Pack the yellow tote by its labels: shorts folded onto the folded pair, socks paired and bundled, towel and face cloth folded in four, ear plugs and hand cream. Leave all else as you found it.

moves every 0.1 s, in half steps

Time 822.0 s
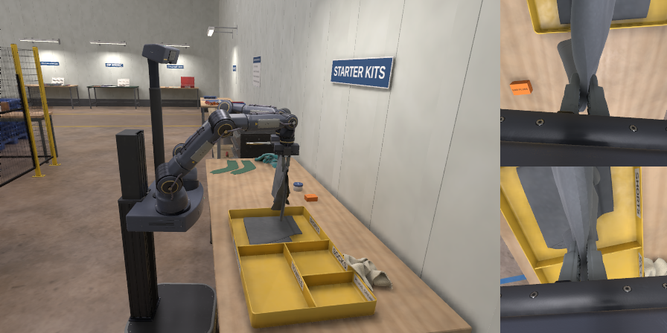C518 R542618596500600499600500503008e470558566 L541618643500600500400500497008e469558676

B508438532
B507445529
B506450525
B506457522
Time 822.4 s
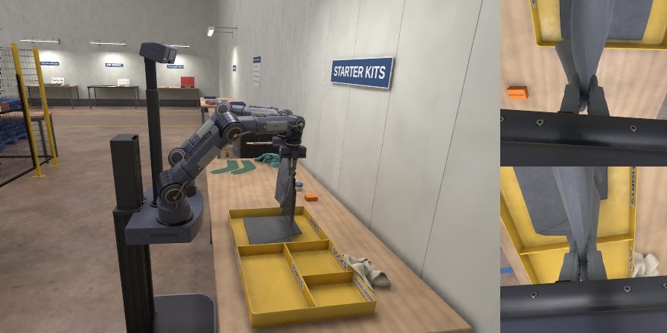C518 R548618584500600500599500511008e478557547 L542618631500600500401500489008e467558657

B505465518
B503472514
B502482509
B501491505
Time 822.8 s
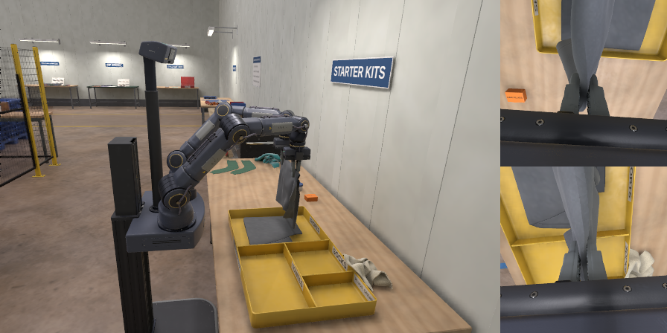C518 R551618579500600500599500515008e484557539 L543617626500600500401500485008e468558648

hold
hold
hold
hold
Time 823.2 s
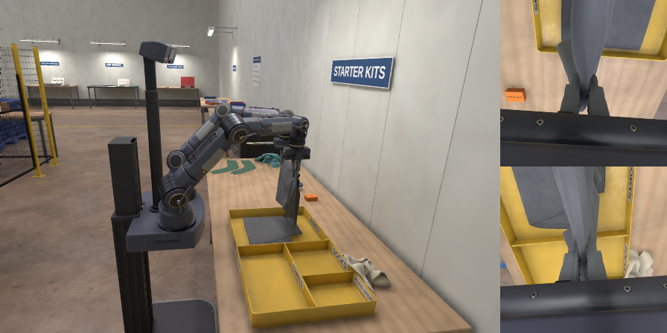C518 R550618580500600499599500515008e484557538 L543618626500600500401500485008e467558647

hold
hold
hold
hold
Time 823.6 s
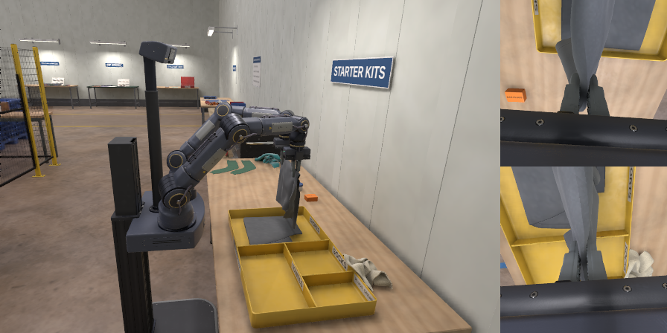C518 R551618580500600500599500515008e484557538 L543618626500600500401500485008e468558647

hold
hold
hold
hold
